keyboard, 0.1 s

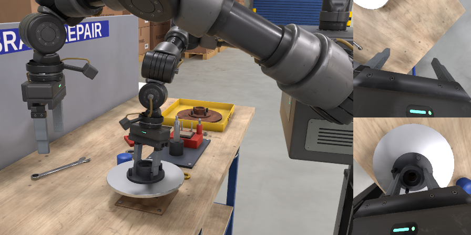R -75 455 931, -9 99 -14, -81 1 58, 54. L -250 274 700, 1 100 0, 7 0 -100, 110. Base. Camera 544, 1 31 95, 100 -3 0

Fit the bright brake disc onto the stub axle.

R> r9 w3 x10
